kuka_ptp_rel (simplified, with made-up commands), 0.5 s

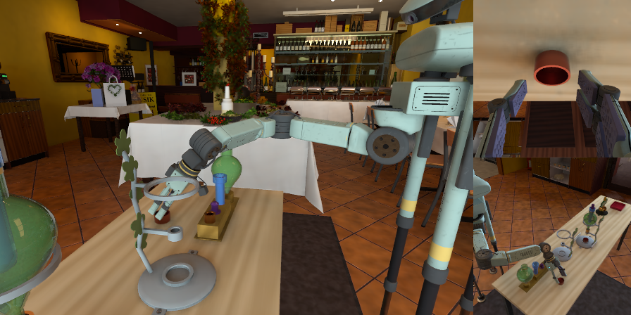R joints 24 93 -93 94 -119 72 -111, 864 234 50, 57 8 -82, -13 99 0, 64. Torso joints 547. Base. Camera 423 858 416, 30 -91 -28, -95 -31 0

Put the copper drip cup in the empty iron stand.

PTP_REL {A1 -0.50, A2 -0.68, A3 -0.85, A4 -1.04, A5 -0.40, A6 -0.60, A7 -0.24}
GRIP(43.3)
